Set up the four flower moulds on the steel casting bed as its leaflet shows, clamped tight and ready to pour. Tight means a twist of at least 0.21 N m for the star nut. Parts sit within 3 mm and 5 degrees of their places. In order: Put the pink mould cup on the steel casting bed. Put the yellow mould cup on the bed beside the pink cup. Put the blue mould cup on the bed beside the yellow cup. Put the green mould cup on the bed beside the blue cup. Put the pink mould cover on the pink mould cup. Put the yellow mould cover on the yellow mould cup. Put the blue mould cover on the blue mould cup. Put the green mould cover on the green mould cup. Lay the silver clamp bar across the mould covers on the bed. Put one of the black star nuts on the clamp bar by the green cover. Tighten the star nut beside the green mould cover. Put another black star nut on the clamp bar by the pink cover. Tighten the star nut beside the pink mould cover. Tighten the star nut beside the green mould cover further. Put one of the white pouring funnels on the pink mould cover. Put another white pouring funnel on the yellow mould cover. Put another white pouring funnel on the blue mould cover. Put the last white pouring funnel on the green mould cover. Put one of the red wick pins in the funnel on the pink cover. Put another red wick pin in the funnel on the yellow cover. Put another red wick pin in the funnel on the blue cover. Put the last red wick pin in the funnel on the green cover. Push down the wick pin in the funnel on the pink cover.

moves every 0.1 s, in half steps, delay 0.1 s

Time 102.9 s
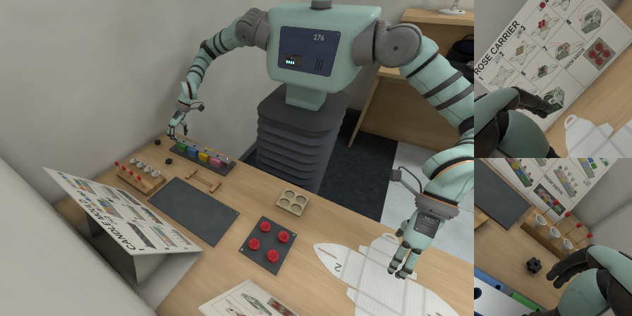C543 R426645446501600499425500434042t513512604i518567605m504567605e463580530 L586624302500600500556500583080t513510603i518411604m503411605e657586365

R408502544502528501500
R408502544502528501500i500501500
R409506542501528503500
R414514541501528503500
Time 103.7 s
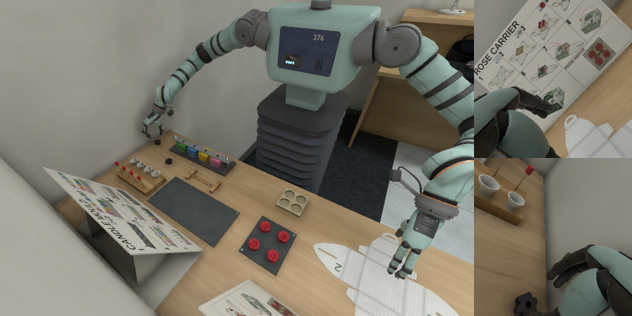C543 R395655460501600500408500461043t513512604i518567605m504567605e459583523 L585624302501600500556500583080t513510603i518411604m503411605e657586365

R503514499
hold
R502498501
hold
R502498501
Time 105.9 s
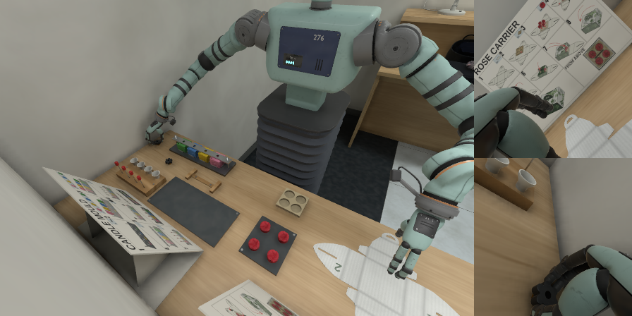C543 R395664460500600500408500462027t513520604i518559605m504559605e461589520 L586624302500600500556500583080t513510603i518411604m503411605e657586365

Rt503526491i499485495m500495498
Rt504531487i499480493m500490497
R500490500
R502478501t504529488i499478493m500489497
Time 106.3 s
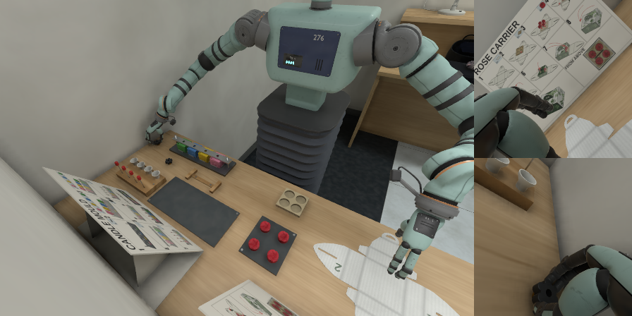C543 R395664460500600500408500462022t513525603i517559605m503559605e461589520 L585624302500600500556500583080t513510603i518411604m503411605e657586365

R504460501500496500500
R510442500500488500500t503528488i500479493m501490497
R518440498500476500500t503525490i501482494m501492497
R527456496498468499500t502521492i501485495m501494498
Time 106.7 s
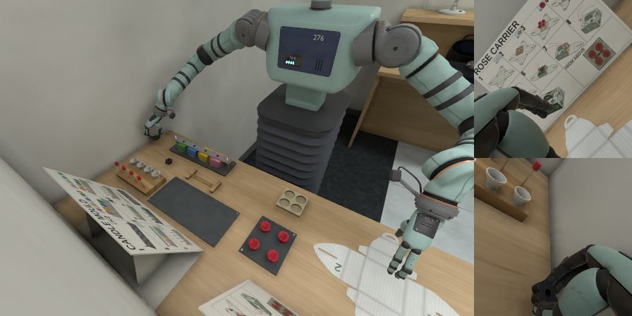C543 R397654459499600500412500453019t513525604i518557605m503557605e459580525 L585624302500600500556500583080t513510603i518411604m503411605e657586365

R528472495499464497500t501516495i499488497m500497499
R528482495501462498500t501512496i499490497m500499500
R528484495500462500500t501510497i499492498
R529486496498462499500t502509498i499492498m500499500
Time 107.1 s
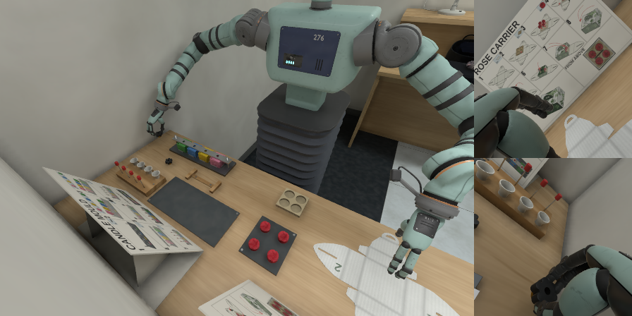C543 R403649458500600500428500430020t512525604i518558605m503557605e456569527 L585624302500600500556500583080t513510603i518411604m503411605e657586365

R531486494498462499500
R531486494500462500500t502511497i499490497
R529484496501464498500
R527484496501464498500
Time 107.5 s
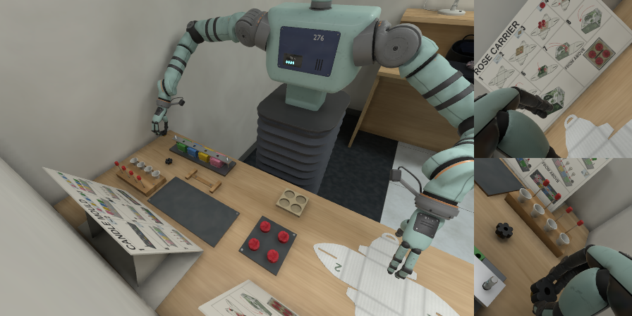C543 R410647457500600500451500413020t513525604i518558605m503557605e451556524 L586624302500600500556500583080t513510603i518411604m503411605e657586365

R528486495498464499500t501512496
R529484493498462499500t501513496i499489497m501498499
R531484494498462499500
R529486496498462499500t502514496
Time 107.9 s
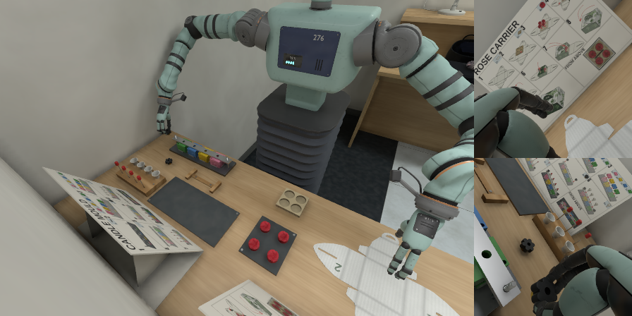C543 R416644455500600500477500403020t513525604i518558605m503557605e452556526 L585624302500600500556500583080t513510603i518411604m503411605e657586365

R528486495500462500500t502514495i499488497
R529488493500464500500t502515495m500497499
R523496494500470500500
R516510498500480500500i499487496
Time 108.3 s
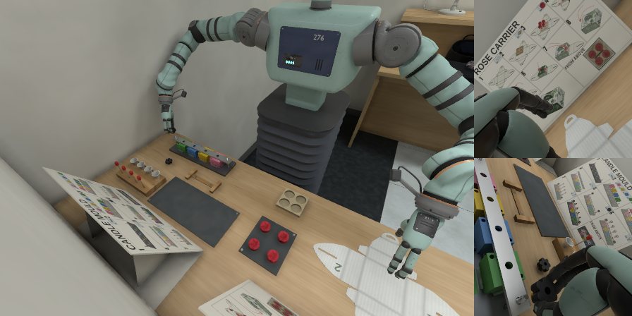C543 R421643454500600500503500400020t513526604i518559605m503557605e454561528 L586624302500600500556500583080t513510603i518411604m503411605e657586365

R507512500500490500500
R503506499
hold
hold
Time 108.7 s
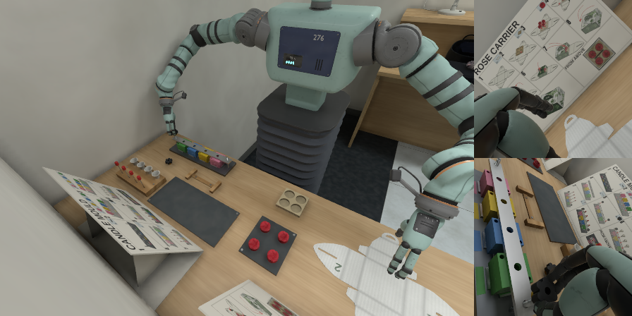C543 R422645454500600500507500400020t513525604i518558605m503557605e455564527 L585624302500600500556500583080t513510603i518411604m503411605e657586365

hold
R499500504496500499500
R497504508491500499500
R497508508
R498510503
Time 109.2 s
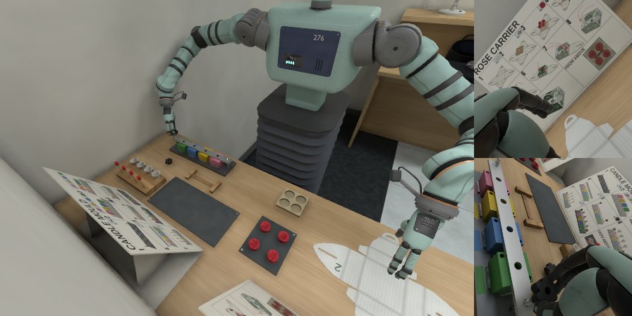C543 R421646455501600496507496400020t513525604i518558605m503557605e456568528 L586624302500600500556500583080t513510603i518411604m503411605e657586365

R500510500
R502510501
R502510501
R502508501500502500500
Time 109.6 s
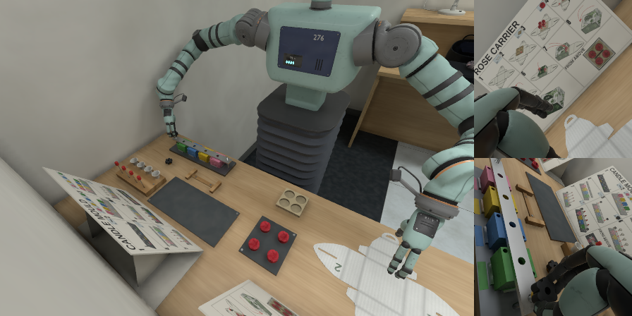C543 R421649455501600496507496400020t513525604i518558605m503557604e457570528 L585624302500600500556500583080t513510603i518411604m503411605e657586365

R503502499504516501500
R502500501509530501500
R502500501507534500500i499487496e482452495
R502500501503536499500t503516494
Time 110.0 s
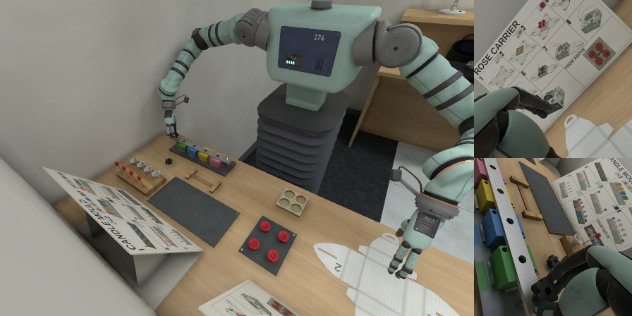C543 R422650455500600500493500400019t512525604i518558605m503557604e454564527 L586624302500600500556500583080t513510603i518411604m503411605e657586365

R501500503500536500500t504517494i499486496
R501500503500536500500e479456481
R503500502500536500500t503518494
R503500499498536499500
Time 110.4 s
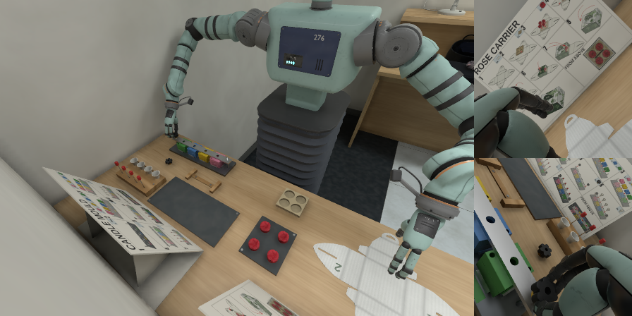C543 R422650455500600500467500406019t513525604i518558605m503556604e452557526 L586624302500600500556500583080t513510603i518411604m503411605e657586365

R502500501500544500500t504518494
R499500502500548500500
R499500502501532503500t505517495i499488497m501498500
hold
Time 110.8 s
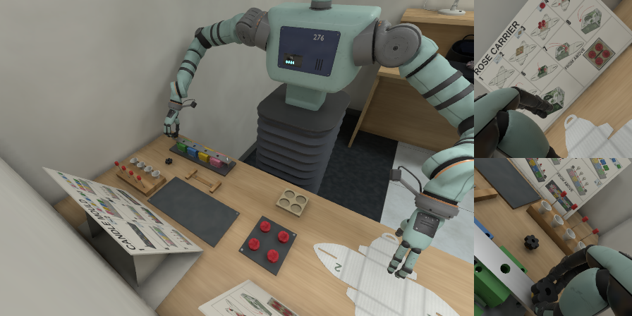C543 R422650455501600499439500421019t512525604i518558605m503556604e462572533 L586624302500600500556500583080t513510603i518411604m503411605e657586365

R497500501500502500500t504516495m501499500
Rt504515495i499489497
Rt504513496
Rt502510497i499493498m501500500
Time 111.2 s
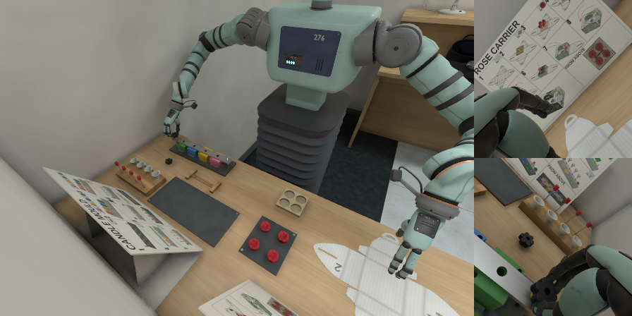C543 R422650455500600499438500422020t513525604i518558605m504556605e463572533 L586624302500600500556500583080t513510603i518411604m503411605e657586365

Rt500503499i500497499m500501500
Rt499500500i500501500
Rt499499500i500501500m500501500
Rt500499500i500502500m500502500
Rt500498500i500502500m500503500
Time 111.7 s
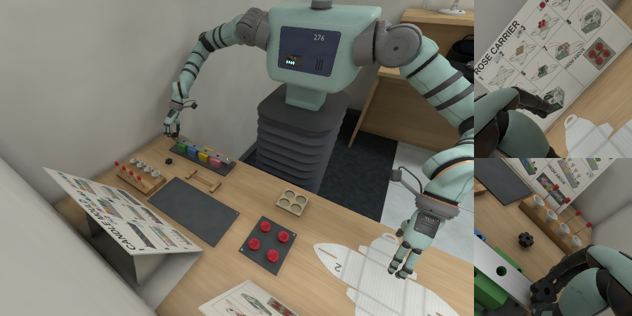C543 R422650455500600500438500422024t513522604i518560605m504558605e463573533 L586624302500600500556500583080t513510603i518411604m503411605e657586365

Rt500493500i500506500m500506500
Rt500488500i499510500m500509500
Rt500490500i499507500
Rt500494500i499503500
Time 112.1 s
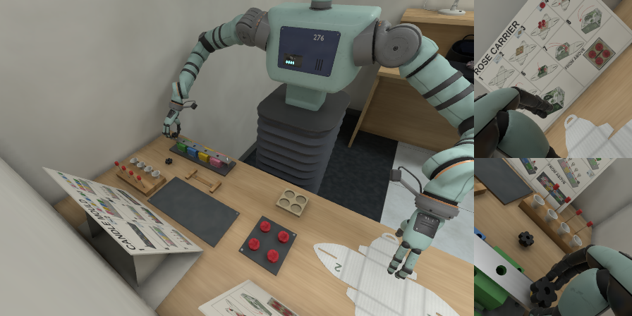C543 R421650455500600500438500422042t513513604i518568605m504566605e463573533 L586624302500600500556500583080t513510603i518411604m503411605e657586365

hold
hold
R502496497
R501494481
R499490463t500501500
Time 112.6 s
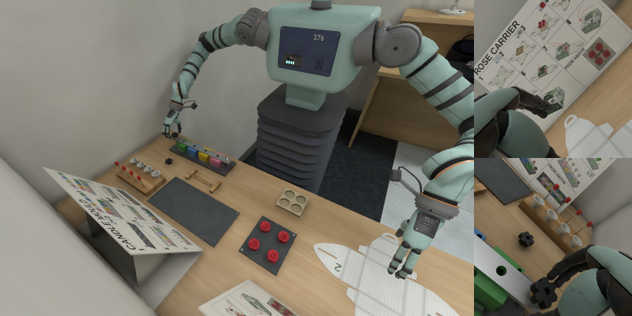C543 R422650454500600500438500422045t513510604i517568605m504568605e462574532 L586624302500600500556500583080t513510603i518411604m503411605e657586365

R493492457
R486494459
R479496471t500508500
R470496487t497510500
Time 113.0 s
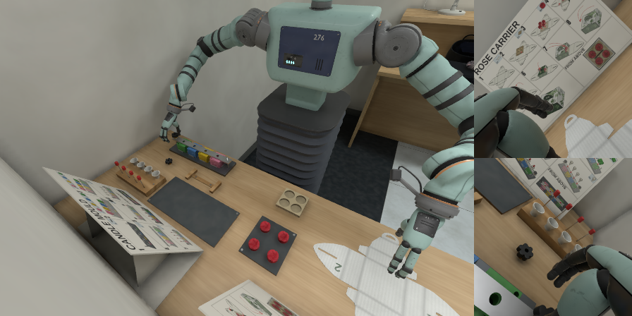C543 R420649446500600500437500422051t516504604i517568605m504568605e459577527 L586624302500600500556500583080t513510603i518411604m503411605e657586365

R468496505t495511500m500500501
R470498519t492510500
R480500530t491505499
R495500535t491501500
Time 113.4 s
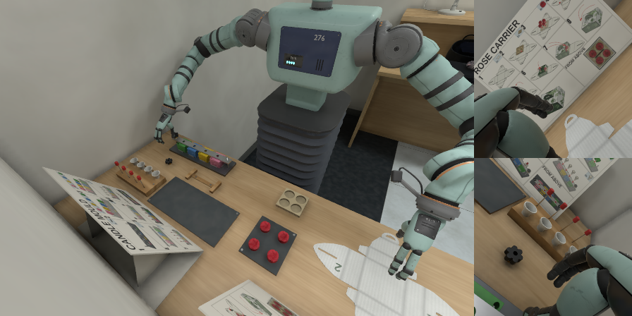C543 R414649446500600500437500422038t516517604i517568605m504568606e457574526 L586624301500600500556499583080t513510603i518411604m503411605e657586365

R511498534t493497500
R522498525t496493500
R529498510t499491501
R533498498t503489501
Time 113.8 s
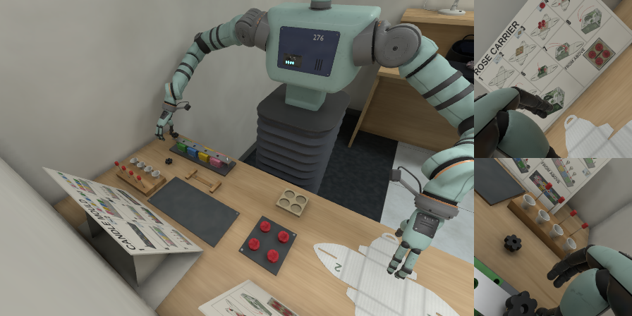C543 R416649452500600500438500422036t506519603i517568605m504568606e460573530 L585624302501600500556500583080t513510603i518411604m503411605e657586365

R529498486t506490501
R521498476t509493501
R506498470t512499501
R491496470t512504501
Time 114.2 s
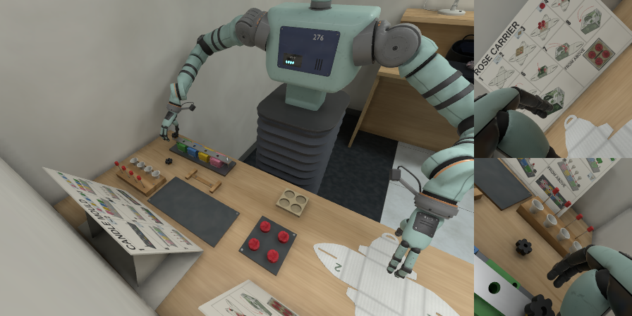C543 R421650449500600500438500422052t506503604i517568605m504568606e461576529 L585623302500600500556500583080t513510603i518411604m503411605e657586365

R480496477t509508501
R472498488t504511500
R469498503t500513500
R472498517t497512500
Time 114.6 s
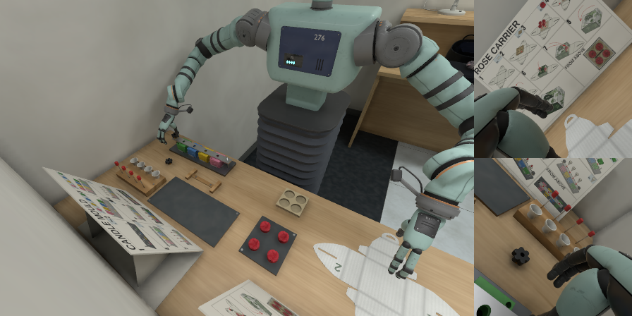C543 R417649445500600500437500422050t522505604i517568605m504568606e458577525 L586624302500600500556500583080t513510603i518411604m503411605e657586365

R481498528t493509500
R494498534t491504500
R508500534t489498500
R523500527t491493501
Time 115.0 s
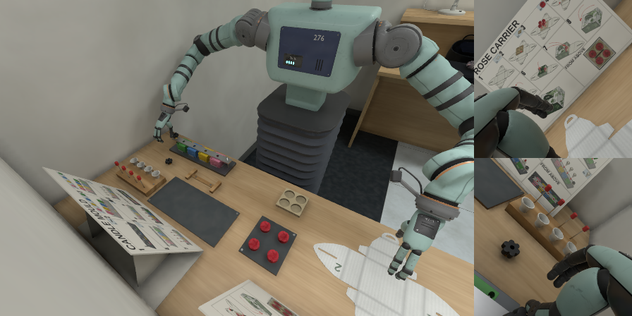C543 R414649449500600500437500422033t517522603i517568605m504568606e458573528 L585624302500600500556499583080t513510603i518411604m503411605e657586365

R530500516t494488501
R534500504t498484502
R532500488t503482502
R526500476t507483502
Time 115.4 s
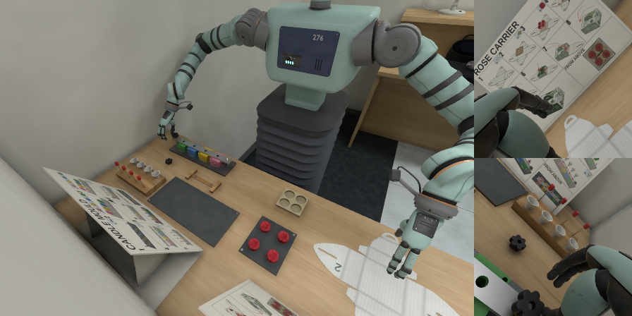C543 R419649452500600500438500422038t501517603i517568605m504568606e461574530 L585623302501600500556500583080t513510603i518411604m503411605e657586365

R510500468t511490501
R495498468t514498501
R480498477t514504501
R468498486t510509501
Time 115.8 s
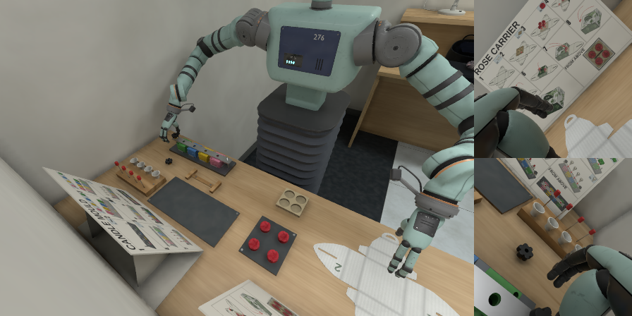C543 R420650446500600500438500422057t513499604i517568605m504568606e459577527 L586624302500600500556500583080t513510603i518411604m503411605e657586365

R467498502t503511500
R472498517t500513500
R481498528t495512500
R494500534t491507500
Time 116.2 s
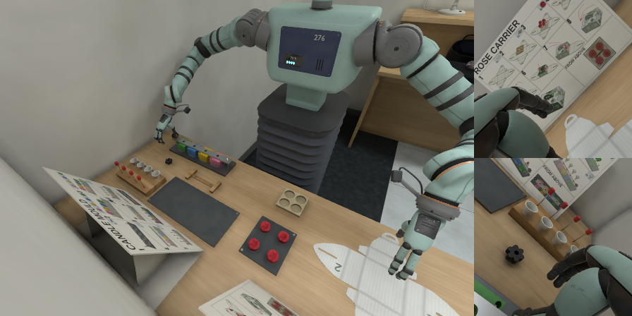C543 R415649446500600500437500422044t527511604i517568605m504568606e457575526 L586624301500600500556500583080t513510603i518411604m503411605e657586365

R508500534t489501501
R518500531t487494502
R527500521t485486503
R529500510t484480503
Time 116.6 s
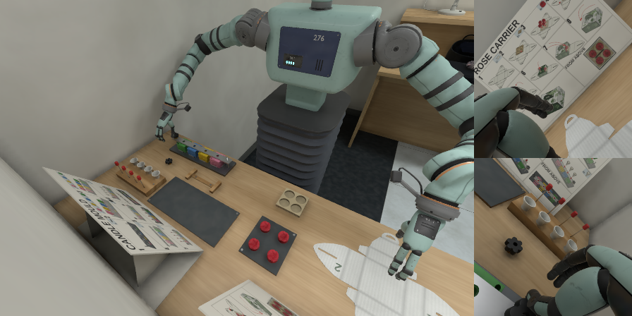C543 R417649450500600499437500422027t524528601i517568605m504568606e460574530 L586624301500600500556499583080t513510603i518411604m503411605e657586365

R527500496t483477502
R520502485t484473501
R506502480t486471500
R493502481t490472499
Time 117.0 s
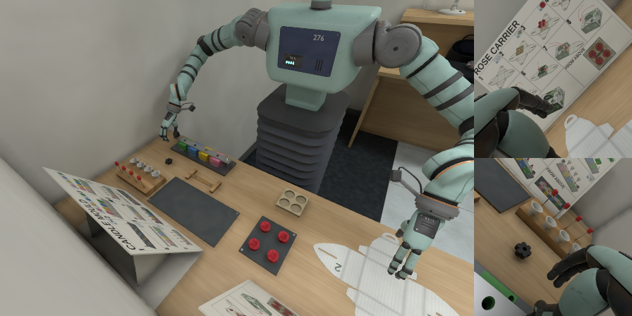C543 R421649447500600499437499422034t509521603i517568605m504568606e460577528 L586624302500600500556500583080t513510603i518411604m503411605e657586365

R481502489t494475498
R473502501t497480498
R472502513t498486498
R476502525t496491498
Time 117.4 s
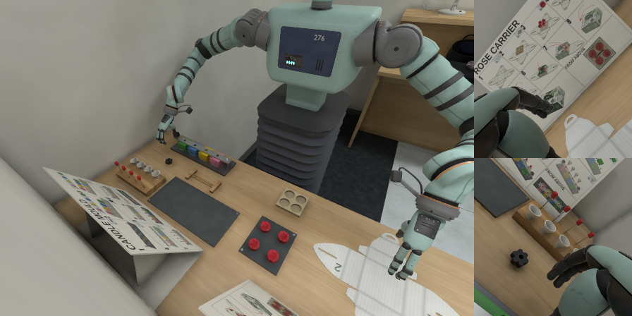C543 R417649444500600500437500422053t511503604i517568605m504568606e458577525 L586624302500600500556500583080t513510603i518411604m503411605e657586365

R484502535t493494498
R495502540t490494498
R510502538t493493498
R523500527t498495498
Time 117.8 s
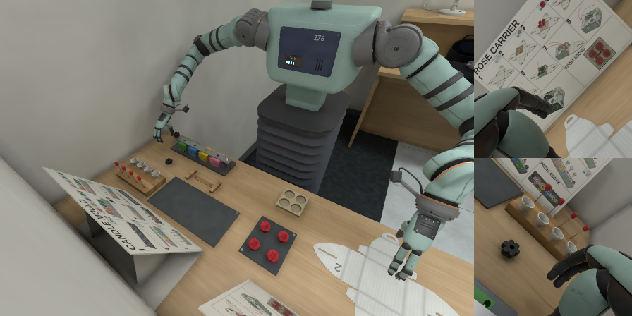C543 R414650450500600500437500422051t506505604i517568605m504568606e458573528 L585624302500600500556500583080t513510603i518411604m503411605e657586365

R531498511t503499499
R532496500t505503500
R527496504t507507500
R522498515t508507501
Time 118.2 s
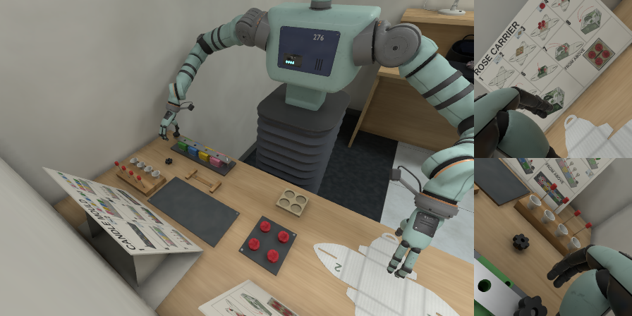C543 R420650452500600500438500422052t505503602i517568605m504568606e462574531 L586624302500600500556500583080t513510603i518411604m503411605e657586365

R513498513t509505501
Rt507504501
Rt504504500
Rt503504500
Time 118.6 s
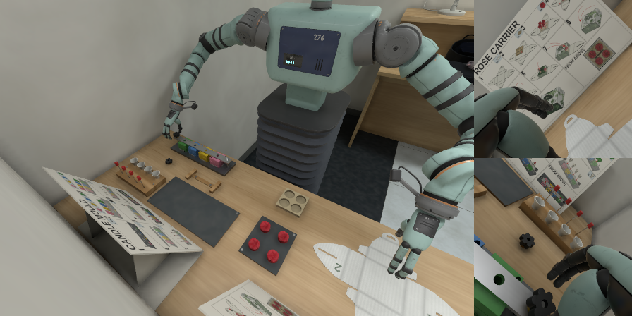C543 R422650454500600500438500422047t514508603i517568605m504568606e463574533 L586624302500600500556500583080t513510603i518411604m503411605e657586365

Rt502505500
Rt501505500
hold
Rt500506500
Rt500506501
Rt500506501
Rt500506500
Rt500507500
hold
Rt499507500
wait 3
R498498499
hold
hold
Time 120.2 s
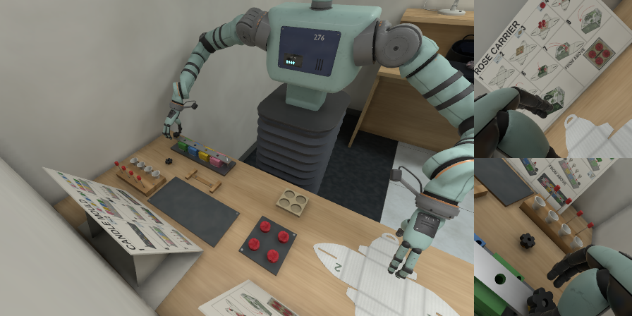C543 R422650454500600500438500422044t513511604i517568605m504568606e463573533 L586624302500600500556500583080t513510603i518411604m503411605e657586365

hold
hold
Rt499507499
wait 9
Rt499507500
R495498497
R492498494
R498498484
R504498473
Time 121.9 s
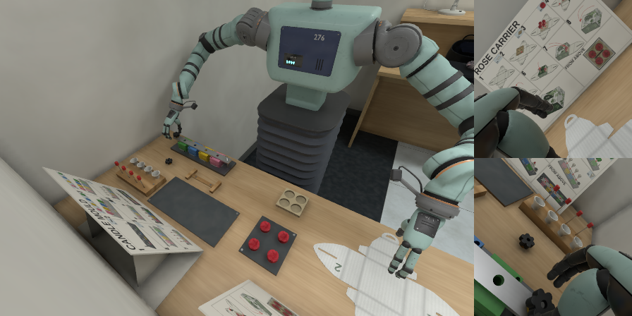C543 R422650453500600500438500422048t512508605i517568605m504568606e463574532 L586624302500600500556500583080t513510603i518411604m503411605e657586365

R497498469t500511499
R485498468t500513499
R474500478t498514499
R468500490t496512499
